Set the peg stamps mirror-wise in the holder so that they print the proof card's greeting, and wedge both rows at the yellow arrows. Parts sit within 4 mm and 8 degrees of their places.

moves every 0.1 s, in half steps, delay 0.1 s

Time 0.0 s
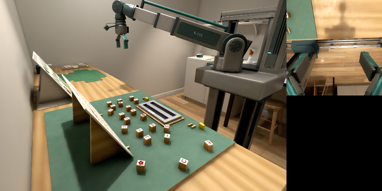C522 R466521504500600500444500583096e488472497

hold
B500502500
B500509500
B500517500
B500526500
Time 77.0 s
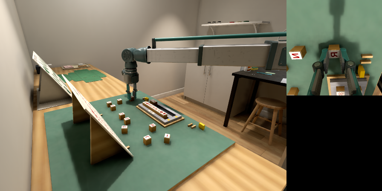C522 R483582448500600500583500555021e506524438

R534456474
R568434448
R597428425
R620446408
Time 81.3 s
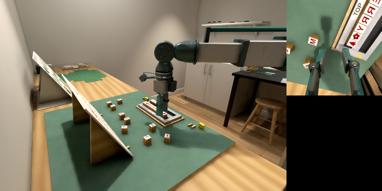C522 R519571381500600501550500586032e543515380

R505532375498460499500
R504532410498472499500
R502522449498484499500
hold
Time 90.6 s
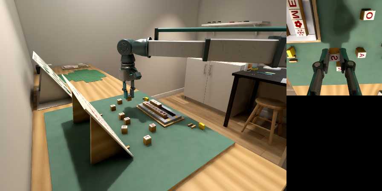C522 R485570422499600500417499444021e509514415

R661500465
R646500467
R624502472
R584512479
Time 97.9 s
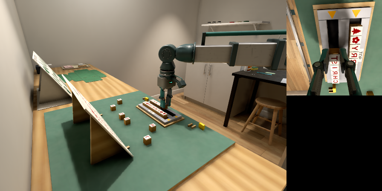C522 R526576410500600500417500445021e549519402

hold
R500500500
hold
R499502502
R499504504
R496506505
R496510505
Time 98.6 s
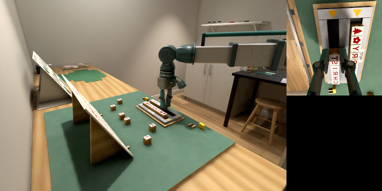C522 R525577410500600500417500445021e549519403

R496512505
R499514504
R499514504
R499512502
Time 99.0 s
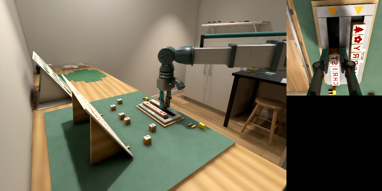C522 R525578411500600500417500445021e549521403

R499508502500500500511
hold
R499502502
hold
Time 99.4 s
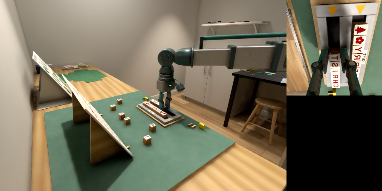C522 R525580412500600500417500445032e549522404

hold
hold
R500484500
R499468498
R497464495
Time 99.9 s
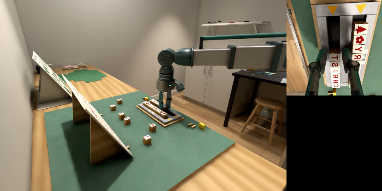C522 R525580412500600500417500445032e549522404

R495470486
R483484462
R471492432
R457498399
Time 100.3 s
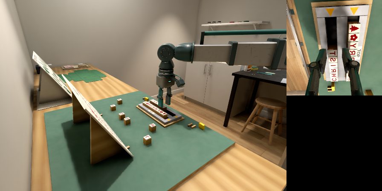C522 R523574408500600500417500445032e547517399

R447500374
R444504364
R445510367
R455514392500498500500
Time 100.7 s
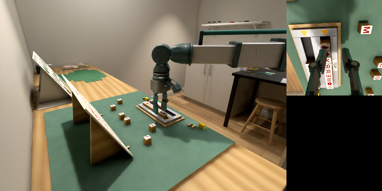C522 R515575388500600500417500445032e538518381

R468518421
R481514455
R491508479
hold
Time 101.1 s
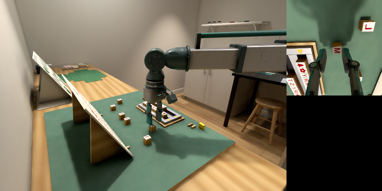C522 R509577375500600500417500444032e534520373

hold
hold
R500514500
R500524500500502500500
R500530500
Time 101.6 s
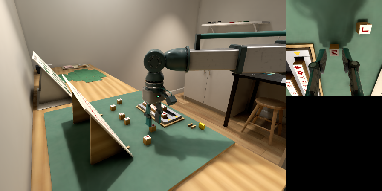C522 R509578375500600500417500444032e534521373

R500526500500500500480
R500516500500500500500
hold
hold
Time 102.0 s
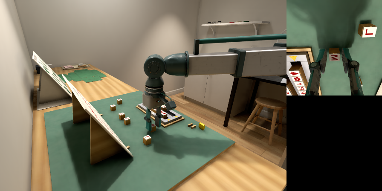C522 R509582375500600500417500445023e534524373

hold
hold
R501498502
R506480514
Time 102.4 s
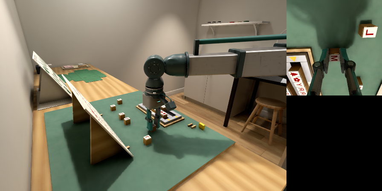C522 R509582375500600500417500445021e534524373

R518456532
R537434562
R553426587
R566446607
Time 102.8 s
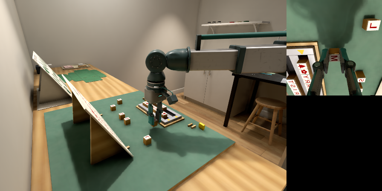C522 R513575381500600500417500445021e539516380

R572472617
R568506610
R557526594
R538538564
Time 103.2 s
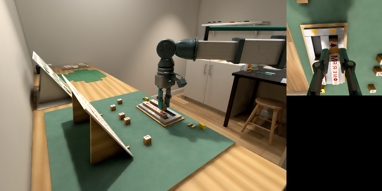C522 R523570398500600500417500445021e547514392

R523536537
R510526517
hold
hold
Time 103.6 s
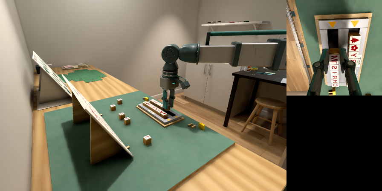C522 R528576406500600500417500445021e552519399

hold
hold
R500502500
R499504504
R496506505
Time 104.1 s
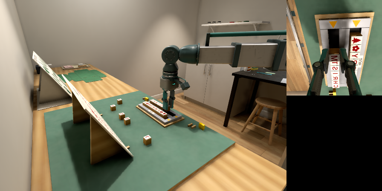C522 R528577406500600500417500445021e552519399

R496510505
R496512505
R497514503
R497514503
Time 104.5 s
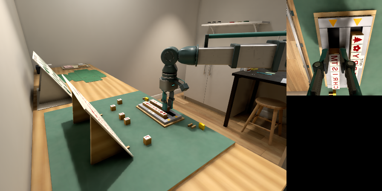C522 R527578407500600500417500445021e551520400

R499512504
R499508502500500500511
hold
hold
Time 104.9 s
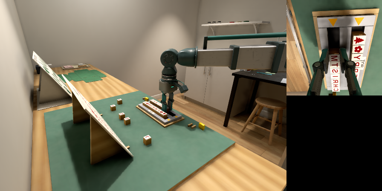C522 R527580408500600500417500445021e551522400

hold
hold
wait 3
R500484500
R499468502
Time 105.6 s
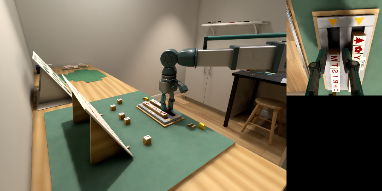C522 R527580408500600500417500445032e551522400

R496464501
R487470503
R459484507
R426492513
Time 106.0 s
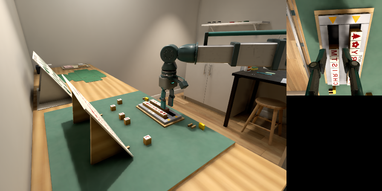C522 R526575408500600500417500445032e549517401

R389498518
R366500521
R351500524
R346500526
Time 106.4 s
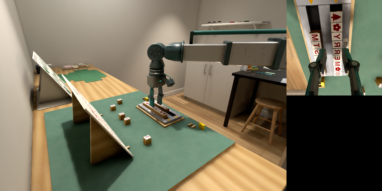C522 R511574410500600500417500445032e535517403

R344500526
R344500526
R348504527
R356510525
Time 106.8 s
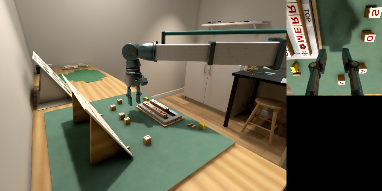C522 R485574415500600500417500445032e509517408

R385516520
R418518513
R455514506
hold
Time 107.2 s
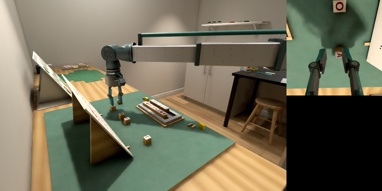C522 R465576418501600500417500445032e489519412

hold
hold
hold
R498512499
R498524499
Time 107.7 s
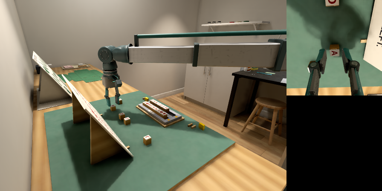C522 R462577418500600500417500445032e486520412

R498530499
R500526500500500500480
R500516500
hold
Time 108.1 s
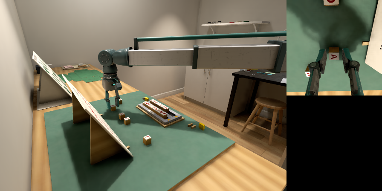C522 R462582418500600500417500445029e486524412

hold
hold
hold
R504498501
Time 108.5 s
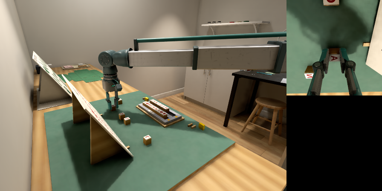C522 R462582418500600500417500445021e486524412

R518480496
R540458490
R580438480
R615434473
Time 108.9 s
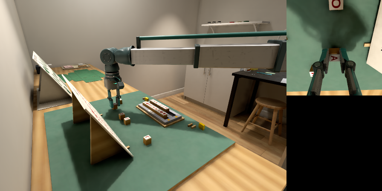C522 R466578418500600500417500445021e489522412

R644450467
R657472464
R664490462
R664498462
